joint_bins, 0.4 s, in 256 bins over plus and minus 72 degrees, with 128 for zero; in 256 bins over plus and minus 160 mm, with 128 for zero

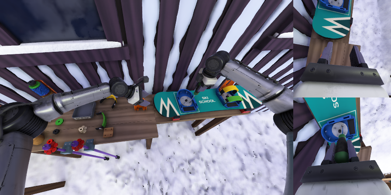R joints 86 53 -82 87 87 -95 -52, 579 -361 222, 0 0 -100, -100 8 0, 29. L joints 87 27 -95 95 109 -44 -32, 536 -35 207, 0 -71 -71, -100 0 0, 50. Torso joints 303. Base. Head -6 55. Camera 232 -8 661, 57 -6 -82, -11 -99 0

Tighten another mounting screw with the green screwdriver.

127 128 129 129 127 128 216 1 128 128 128 128 128 128 128 136 129 128 128 128 128 128
